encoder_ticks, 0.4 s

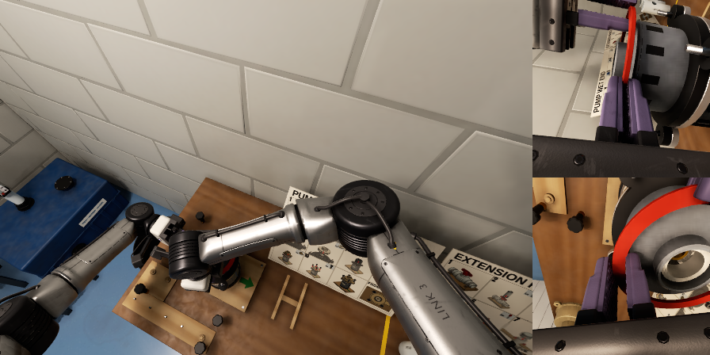R joints 75 -5 -106 92 74 -76 17, 364 143 232, 0 0 -100, 99 -11 0, 12. L joints 37 39 -61 66 146 -91 -22, 445 195 223, -43 -90 0, 0 0 -100, 4. Torso joints 520. Base. Camera 230 -1 876, 54 -1 -84, -2 -100 0
2897,1989,838,3092,2885,1180,2244,12,2472,2488,1354,2804,3709,1007,1794,4,520,0,0,2048

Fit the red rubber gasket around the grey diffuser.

2896,1992,839,3095,2882,1184,2245,22,2472,2488,1354,2804,3708,1007,1793,0,520,0,0,2048
